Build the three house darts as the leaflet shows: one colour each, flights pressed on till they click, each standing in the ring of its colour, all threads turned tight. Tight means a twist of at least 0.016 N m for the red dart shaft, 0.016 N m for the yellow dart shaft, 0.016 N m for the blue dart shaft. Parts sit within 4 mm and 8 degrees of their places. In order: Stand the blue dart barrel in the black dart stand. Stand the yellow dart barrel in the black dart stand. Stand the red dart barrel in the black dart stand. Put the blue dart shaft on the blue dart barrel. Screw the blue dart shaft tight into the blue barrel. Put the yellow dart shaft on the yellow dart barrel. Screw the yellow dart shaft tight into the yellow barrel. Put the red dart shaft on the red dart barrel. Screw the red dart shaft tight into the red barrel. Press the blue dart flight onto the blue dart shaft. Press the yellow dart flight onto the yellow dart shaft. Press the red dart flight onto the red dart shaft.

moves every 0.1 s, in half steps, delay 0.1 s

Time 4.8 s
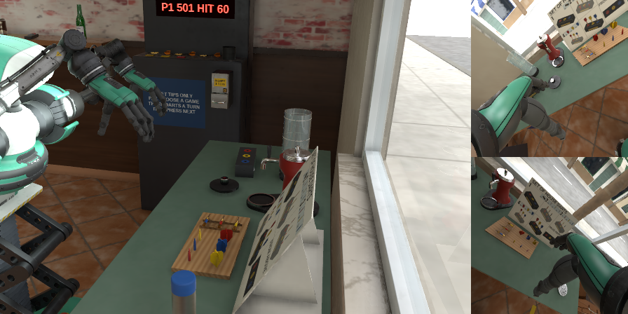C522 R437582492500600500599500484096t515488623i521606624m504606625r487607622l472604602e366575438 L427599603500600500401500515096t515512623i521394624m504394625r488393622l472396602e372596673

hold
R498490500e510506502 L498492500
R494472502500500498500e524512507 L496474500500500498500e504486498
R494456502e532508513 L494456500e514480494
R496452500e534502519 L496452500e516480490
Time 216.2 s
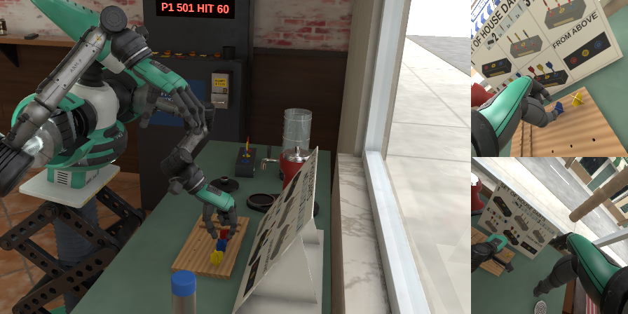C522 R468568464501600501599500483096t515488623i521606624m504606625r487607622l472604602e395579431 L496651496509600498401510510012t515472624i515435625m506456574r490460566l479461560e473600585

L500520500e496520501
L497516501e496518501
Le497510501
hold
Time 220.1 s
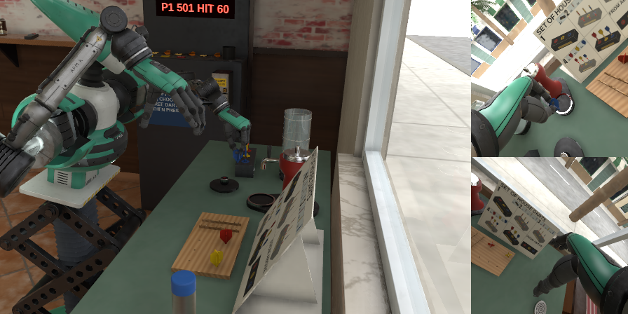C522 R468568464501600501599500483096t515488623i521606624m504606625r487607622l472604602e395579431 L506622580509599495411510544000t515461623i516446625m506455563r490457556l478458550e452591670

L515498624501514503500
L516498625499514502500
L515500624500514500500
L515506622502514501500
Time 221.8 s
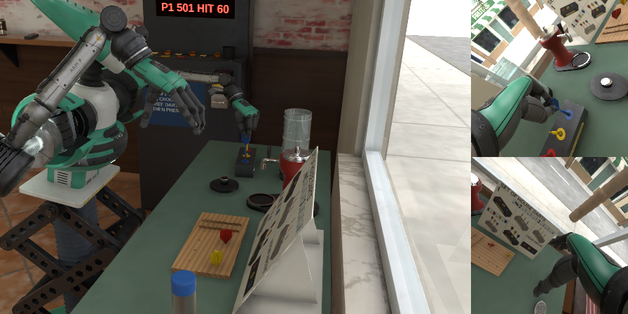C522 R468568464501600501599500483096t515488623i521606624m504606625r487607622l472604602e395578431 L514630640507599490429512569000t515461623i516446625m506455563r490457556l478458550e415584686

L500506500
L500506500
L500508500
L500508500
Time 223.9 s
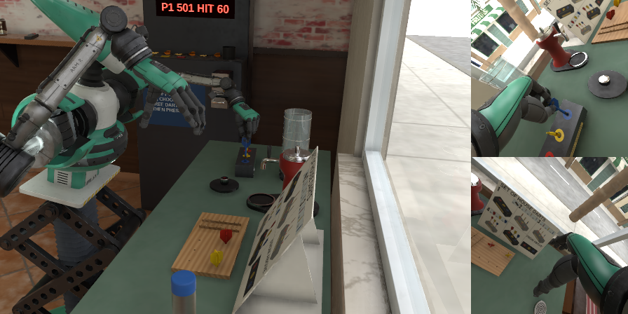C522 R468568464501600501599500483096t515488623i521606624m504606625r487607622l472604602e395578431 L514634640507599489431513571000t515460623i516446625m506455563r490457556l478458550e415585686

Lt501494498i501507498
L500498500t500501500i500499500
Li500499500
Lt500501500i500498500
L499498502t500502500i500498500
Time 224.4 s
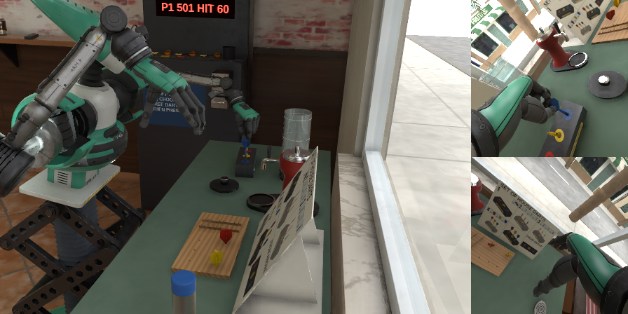C522 R468568464501600501599500483096t515488623i521606624m504606625r487607622l472604602e395578431 L514633640507599489431513571000t515463623i516444625m506455563r490457556l478458550e415585686

L499482502t500506500i499494500m500500502r500501501l500501501
L500464494t501510500i499490499m500499504r500501502l501503503
L496460464500498500500t500508501i499492500m500501505r500502506l500501504
L490466428500494500500t500504501m500502507r500501504l501502504
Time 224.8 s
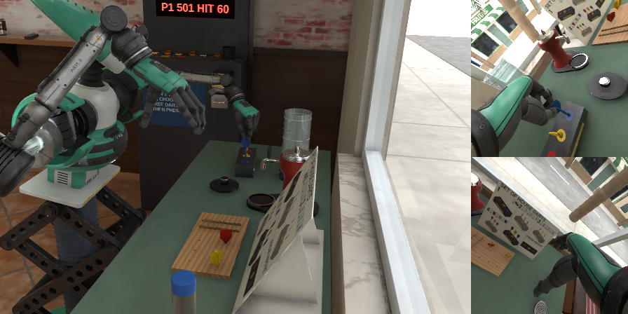C522 R468568464501600501599500483096t515488623i521606624m504606625r487607622l472604602e395578431 L514629639507599489431513571006t515468624i516439625m506455565r490458557l478459552e415584686

L487476400502492501500r500501506l501501505
L485488382502492501500m500501504r500501505
L484498373500490500500m500500502l501500504
L484502373498490499500m500500502l500500502
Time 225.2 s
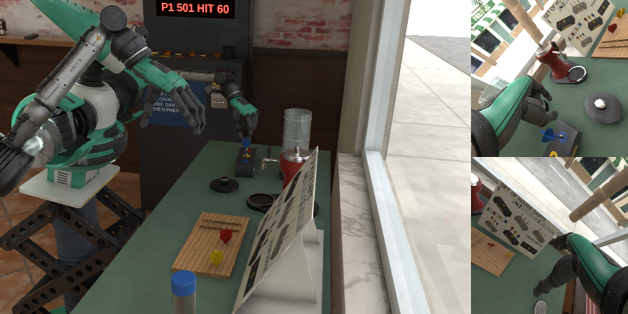C522 R468568464501600501599500483096t515488623i521606624m504606625r487607622l472604602e395578431 L512624623507599491428512568012t515472624i515434625m506457571r490459563l479461557e420585685

L484504375498490499500m500500502r500500501
L484506375500490500500e589518466
L484508373500490500500e597516456
L484508373500490500500
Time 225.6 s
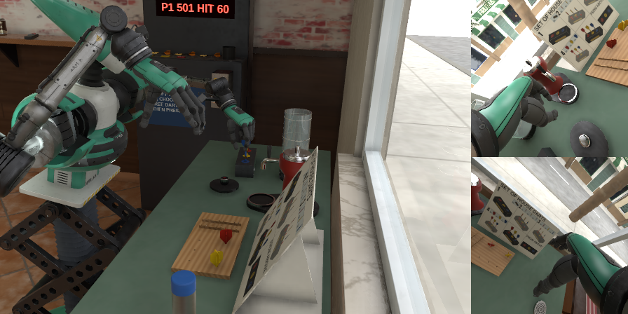C522 R468568464501600501599500483096t515488623i521606624m504606625r487607622l472604602e395578431 L508626592508599491422511562012t515472625i515434625m507457574r490460566l478461559e436589680

L482512374500490500500
L484512375498490499500
L485514376498490499500e593518402
L483516377500490500500e584512390
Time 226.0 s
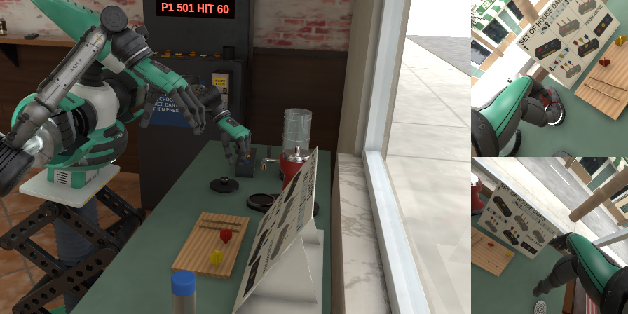C522 R468568464500600501599500483096t515488623i521606624m504606625r487607622l472604602e395578431 L504628564508599492418511556012t515472625i515434625m507457574r490460566l478461559e459594664

L484516375500490500500e573512380
L484516375500490500500e561514373
L483518377500490500500e547512370
L483520377500490500500e531510369
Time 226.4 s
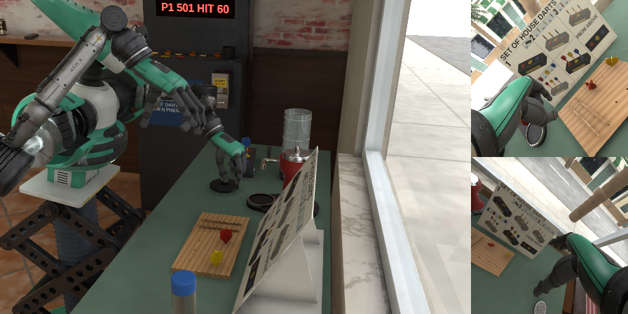C522 R468568464500600501599500483096t515488623i521606624m504606625r487607622l472604602e395578431 L501632537508599493414510550012t515472625i515434625m507457574r490460566l478461559e475596638

L484522375500490500500e516510368
L484524375500492500500e503510367
L483528377500492500500e491510371
L483530381498490499500e479510375
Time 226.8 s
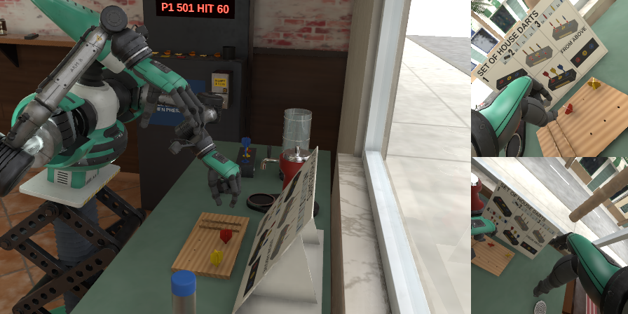C522 R468568464500600501599500483096t515488623i521606624m504606625r487607622l472604602e395578431 L497637510508600495410510543012t515472625i515434625m507457574r490460566l478461559e479598608

L486536393498492499500e470508389
L488540409500494500500
L493538442
L498536476498498499500
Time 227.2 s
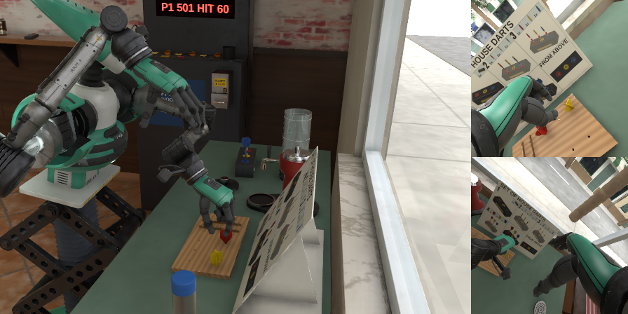C522 R468568463501600501599500483096t515488623i521606624m504606625r487607622l472604602e395578431 L494644486508600496408509538012t515472625i515434625m507457574r490460566l478461559e472600583

L502524494
hold
hold
hold
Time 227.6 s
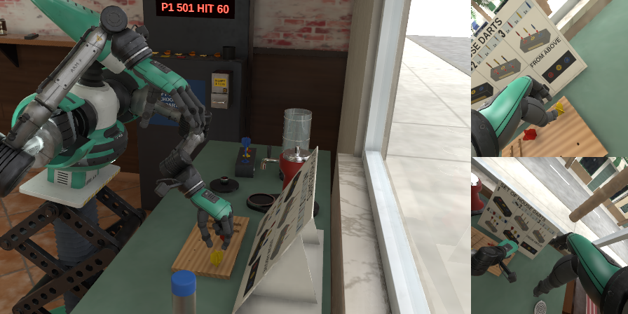C522 R468568464500600501599500483096t515488623i521606624m504606625r487607622l472604602e395578431 L494649482509600495408510537012t515472625i515434625m507457574r490460566l478461559e470603580

L501506503500498500500
L501516503
L501524503500498500500
L501526503
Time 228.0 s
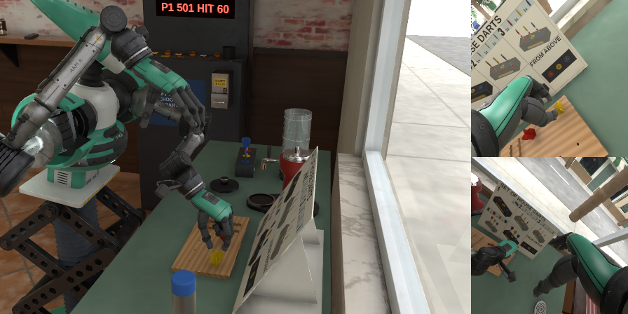C522 R468568463501600501599500483096t515488623i521606624m504606625r487607622l472604602e395578431 L494651483509600495407510536012t515472625i515434625m507457574r490460566l478461559e470603580

L499522502
L500516500
L500508500
hold
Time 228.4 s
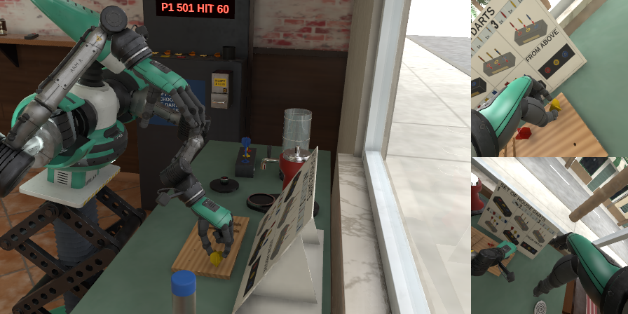C522 R468568463500600501599500483096t515488623i521606624m504606625r487607622l472604602e395578431 L494656483509600495407510536012t515472625i515434625m507457574r490460566l478461559e469606580

hold
Lt500495500i500504500
hold
Lt500495500i500504500
Lt500495500i500504500
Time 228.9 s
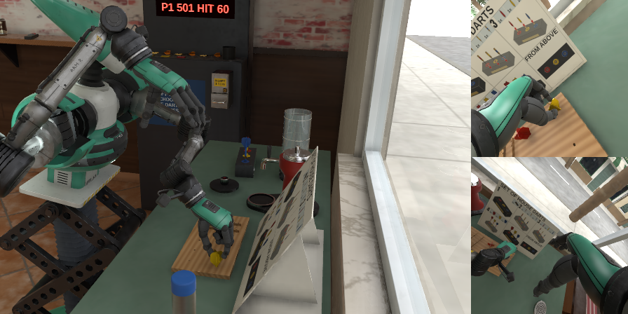C522 R468568464501600501599500483096t515488623i521606624m504606625r487607622l472604602e395578431 L494656483509600495407510536007t515469625i515436625m507457574r490460566l478461559e469606580

Lt500495500i500504500
Lt500495500i501505500
Lt500495500i501505500
Lt500495500i501505500
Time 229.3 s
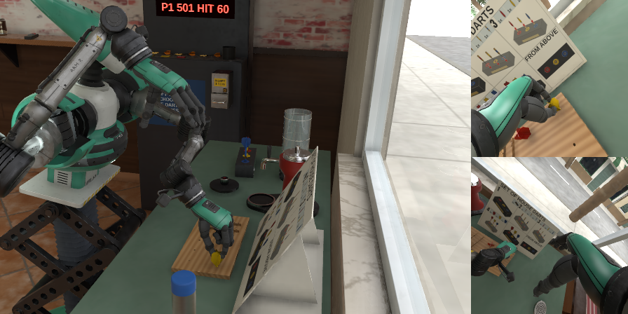C522 R468568464500600501599500483096t515488623i521606624m504606625r487607622l472604602e395578431 L494656483509600495407510536000t515464625i516440625m507457574r490460566l478461559e469606580

Lt500495498i500505498
Lt501484494i502515494m500500498r500500498l501499498
Lt503475488i504524488m500500497r500500497
Lt504473487i505525487m500500497l501499497
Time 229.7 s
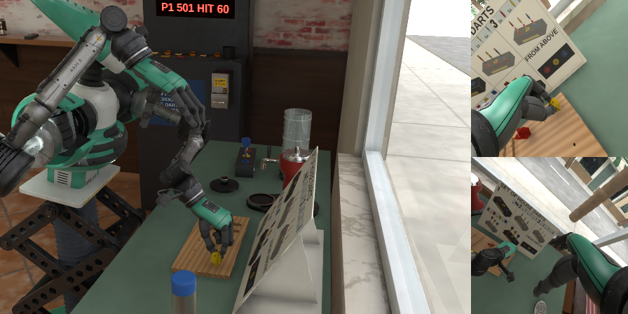C522 R468568464501600501599500483096t515488623i521606624m504606625r487607622l472604602e395578431 L494656483509600495407510536000t515461625i516444625m507457574r490460565l478461559e469606580

L500494500t504473487i505526487m500500497r500500497
L500482500m500500497r500500497l500500498
L500468511m500500497l500500498
L503460527m500500497r500500497l500500498
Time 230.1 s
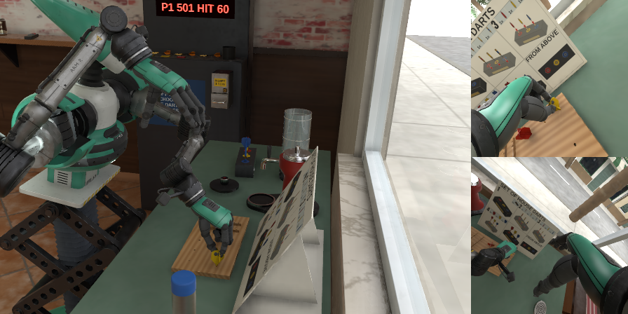C522 R468568464500600501599500483096t515488623i521606624m504606625r487607622l472604602e395578431 L494654483509600495407510536000t515459624i516445625m507457570r490460562l479460556e470605580

L508456554500502500500e529478555
L512452585500506500500m500500497r500499497l500499498e536476588
L514452607500506500500e535480610
L513454617500506500500m500500497r500499498l500499498e525484618
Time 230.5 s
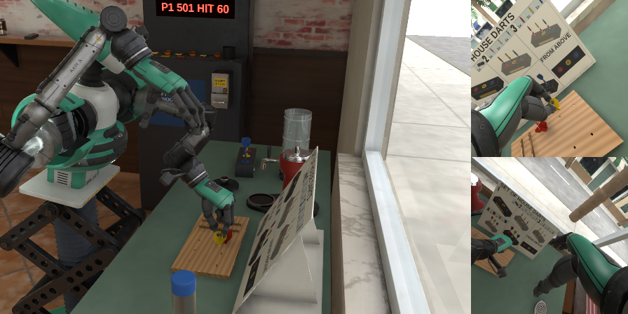C522 R468568463501600501599500483096t515488623i521606624m504606625r487607622l472604602e395578431 L496645494509599495408511537000t515459624i516445625m507456567r490460559l478460553e475601592

L514458620502508501500e513484622
L516460621502508501500e502484624
L516462621501506503500m500499499r500499499l500499499e489484626
L513466622501506503500e478484626
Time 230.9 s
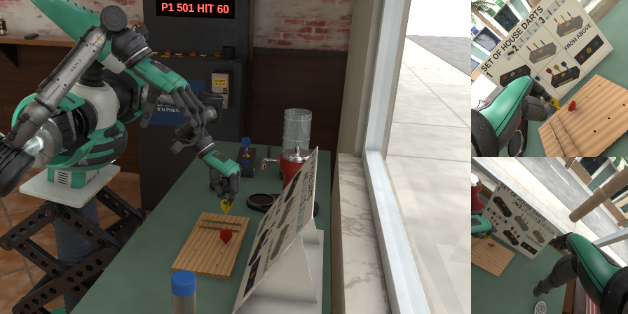C522 R468568464501600501599500483096t515488623i521606624m504606625r487607622l472604602e395578431 L499635520509599494410511542000t515459624i516444625m507456564r490459557l478459552e479598619

L513466622502508501500e465482626
L515470622502508501500e451484623
L517470623502508501500e438482620
L515472622502508501500e425482613
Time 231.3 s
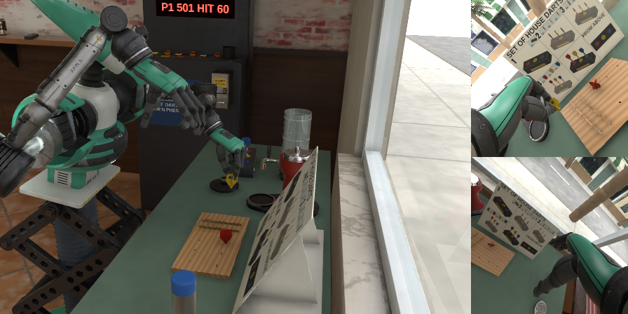C522 R468568464501600501599500483096t515488623i521606624m504606625r487607622l472604602e395579431 L502628546509599493412511547000t515459624i516444625m507455563r490458556l478458551e472594646

L515474622501506503500e416482604
L515474622501506503500e407480594
L515476624502508501500
L515478622500508500500
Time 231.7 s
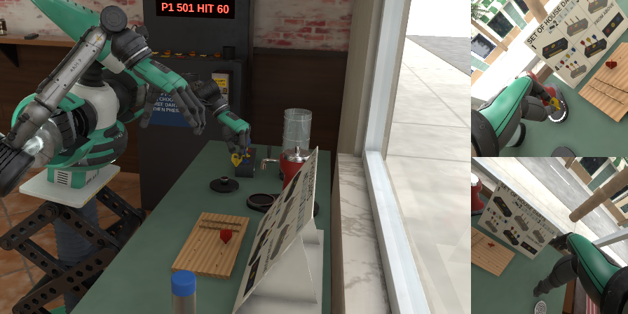C522 R468568464500600501599500483096t515488623i521606624m504606625r487607622l472604602e395578431 L505622573508599493415510551000t515459624i516445625m507455563r490458556l478458551e454590669

L515482622499506502500
L517482623501506503500
L516484625502508501500
L515488624500508500500
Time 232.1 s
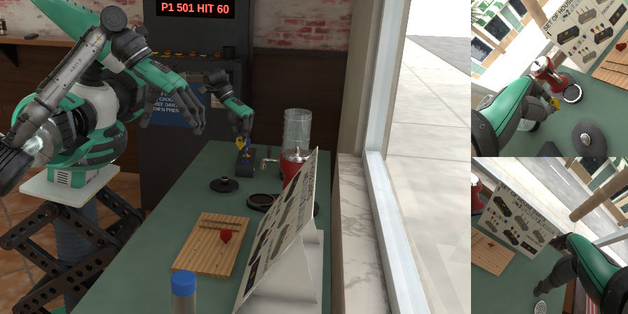C522 R468568464500600501599500483096t515488623i521606624m504606625r487607622l472604602e395578431 L509618600507599493418510556000t515459624i516445625m507455563r490458556l478458551e432587682

L515492624500508500500
L516496625502508501500
L517504623502506501500e468500506
L515514622501506503500
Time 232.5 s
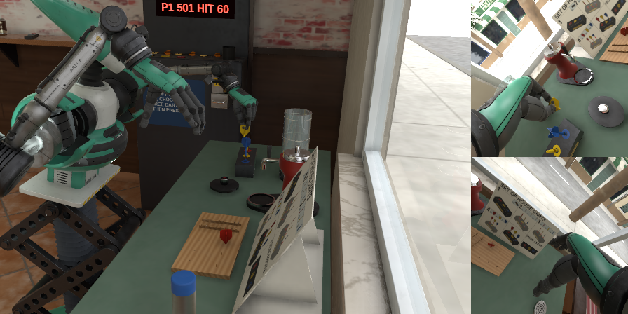C522 R468568464501600501599500483096t515488623i521606624m504606625r487607622l472604602e395578431 L512616627507599492421511561000t515459624i516445625m507455563r490458556l478458551e417583685

L513528611499508502500
L512546591500506500500
L507552562t505474488r500499499
L502548529502502501500
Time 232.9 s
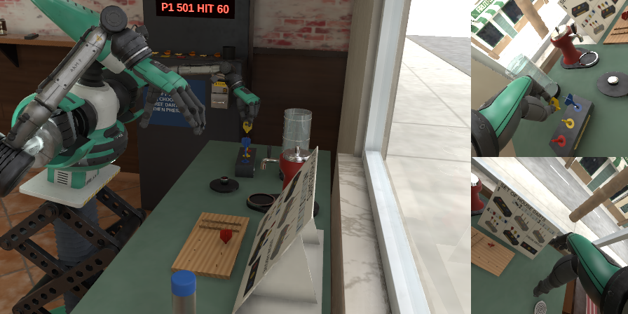C522 R468568464501600501599500483096t515488623i521606624m504606625r487607622l472604602e395578431 L515622651506599491424510564000t515459624i516445625m507455563r490458556l478458551e414584686

L499534508
hold
hold
hold
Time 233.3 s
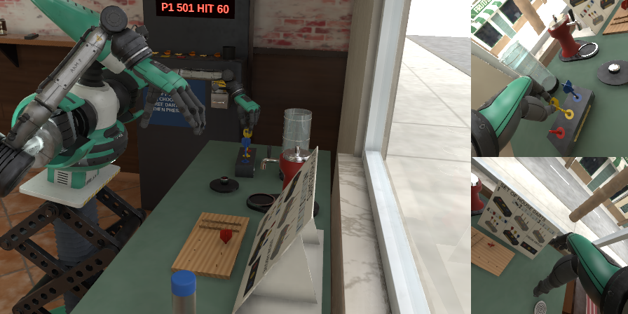C522 R468568464500600501599500483096t515488623i521606624m504606625r487607622l472604602e395578431 L515630655506599492425510565000t515459624i516445625m507455563r490457555l478458551e414584686

hold
L498502499496512492500
L497506501495522485500
L497508501497516490500
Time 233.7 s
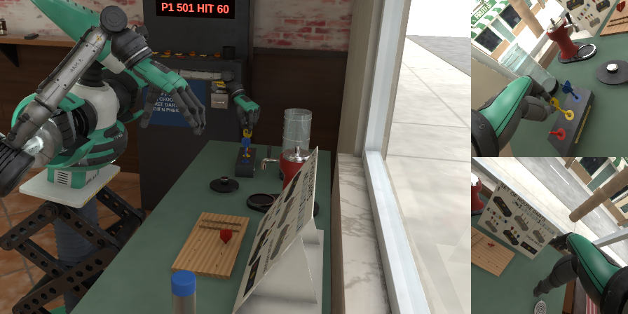C522 R468568464501600501599500483096t515488623i521606624m504606625r487607622l472604602e395578431 L515630655508599491427512567000t515459624i516445625m507455563r490457555l478458551e413584686

L500508500
L500508500
L500506500
L498506499
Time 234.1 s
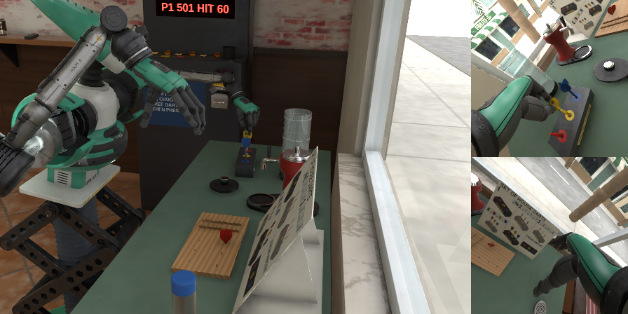C522 R468568464501600501599500483096t515488623i521606624m504606625r487607622l472604602e395578431 L515631655511599489433516572000t515459624i516445625m507455563r490457555l478458551e413584686

L498508499
L500510500
L500514500
L500516500
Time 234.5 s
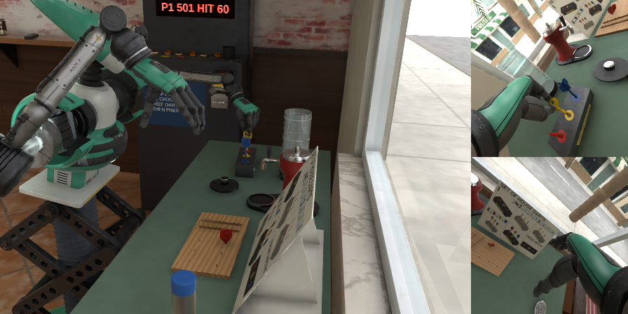C522 R468568463501600501599500483096t515488623i521606624m504606625r487607622l472604602e395578431 L515632655512599489433516572000t515459624i516445625m507455563r490457555l478458551e413584686

L500518500
L500520500
L499520502
L499518502
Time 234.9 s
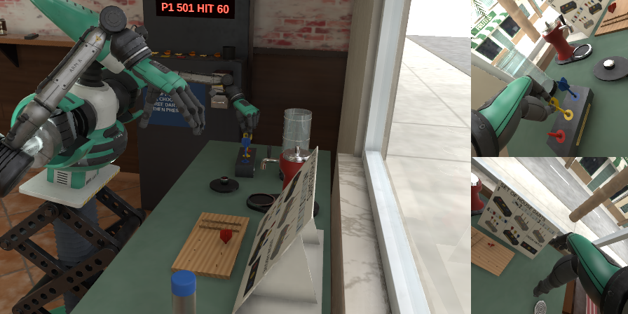C522 R468568463501600501599500483096t515488623i521606624m504606625r487607622l472604602e395578431 L515634655512599489433516572000t515459624i516444625m507455563r490457555l478458551e413584686

L500520500
Lt506475488i505525488
L499518502
L499514502
L499508502499500502500
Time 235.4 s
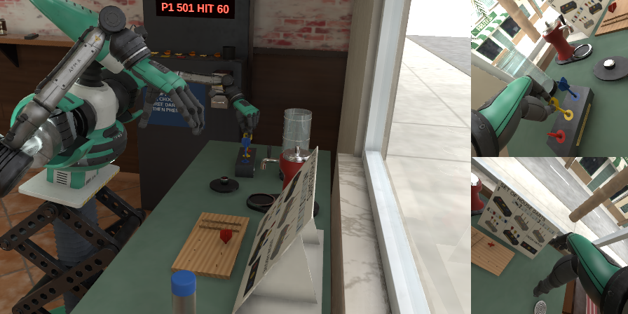C522 R468568463501600501599499483096t515488623i521606624m504606625r487607622l472604602e395578431 L515634655512599489433517572000t515459624i516444625m507455563r490457555l478458551e413584686

L498504499
L498500499
L500500500
hold
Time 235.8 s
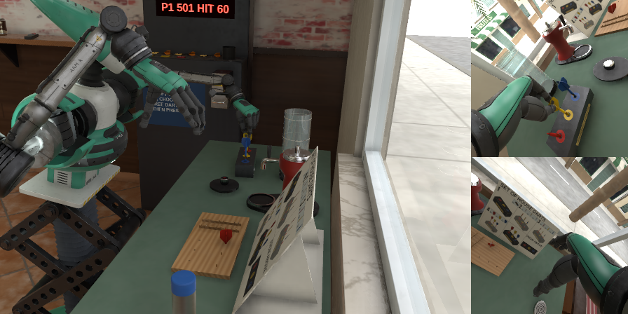C522 R468568464500600501599500483096t515488623i521606624m504606625r487607622l472604602e395578431 L515633655512599488432516572000t515459624i516444625m507455563r490457555l478458551e413584686

hold
hold
L500500500t503487495i502513495
L500498500t499500500i500501500
Lt500501500i500499500
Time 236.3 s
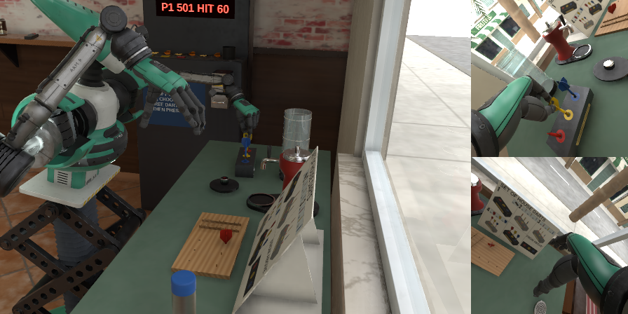C522 R468568464501600501599500483096t515488623i521606624m504606625r487607622l472604602e395578431 L515633655511599488432516572000t515460624i516444625m507455563r490457555l478458551e413584686

Lt500501500i500498500
Lt501501500i500498500
L500498500t501502500i500497500
L500482500t500511500i499491500m500500502r500501504l501502502
L499466496t500512500i499490500m500501507l500501503
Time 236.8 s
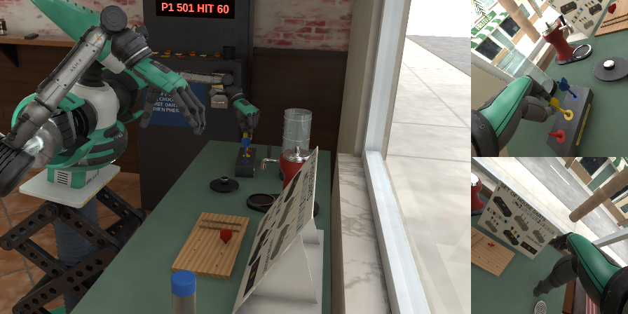C522 R468568464501600501599500483096t515488623i521606624m504606625r487607622l472604602e395578431 L515633655511599488432516572000t515462624i516441625m507455563r490457555l478458551e413584686

L496460471t500509500i499494500m500500505r500502507l501502506
L493462442502498501500t500503500i499500500m500500503r500501504l500501504
L490472411502496501500i500502500m499500502
L489484390500496500500t500499500r500500502l500500502
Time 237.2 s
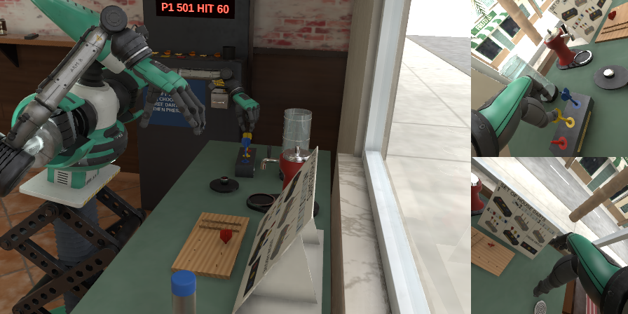C522 R468568464500600501599500483096t515488623i521606624m504606625r487607622l472604602e395578431 L515626651511599488432516572014t515473624i515432625m507456569r490459561l478460555e413584686

L488494381499496502500m500500502
L486498380499496502500m500500502r500500502
L486500380500496500500m500500502r500500502l501500501
L486504380500496500500m500500502
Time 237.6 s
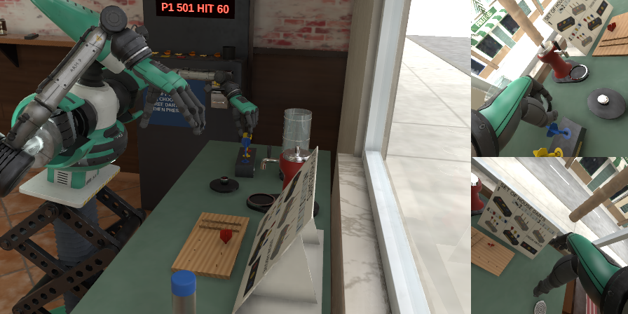C522 R468568464500600501599500483096t515488623i521606624m504606625r487607622l472604602e395578431 L512624624510599490430514570012t515472624i515434625m506456571r490459564l478460558e417584685

L486506380499496502500m500500502l500500501
L488508381499494502500m500500502r500501501l500501501
L488508381m500500502e583516470
L488508381500496500500
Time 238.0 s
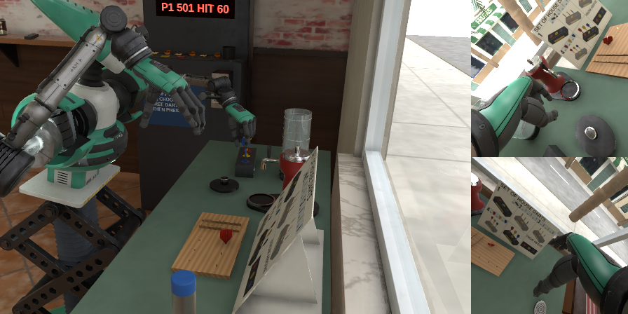C522 R468568464501600501599500483096t515488623i521606624m504606625r487607622l472604602e395578431 L509625597510599491427513567012t515472624i515434625m506457573r490459566l478461559e432588682

L487510383500494500500
L485516382499494502500
L485516382
L487516383500496500500e586516414
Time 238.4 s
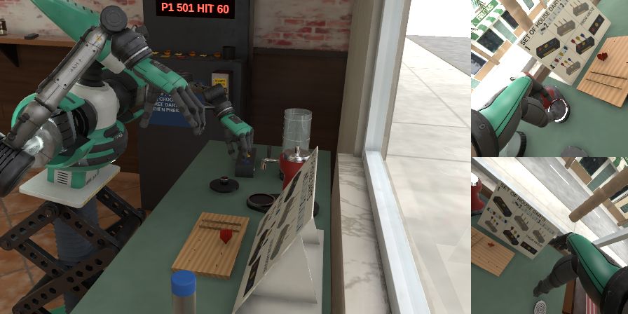C522 R468568464501600501599500483096t515488623i521606624m504606625r487607622l472604602e395578431 L506628571509599492425512565012t515472624i515434625m506457574r490460566l479461560e452592670

L487518383500494500500e579516405
L487520383500494500500e571516398
L486524385e559518390
L486526385500496500500e548518390
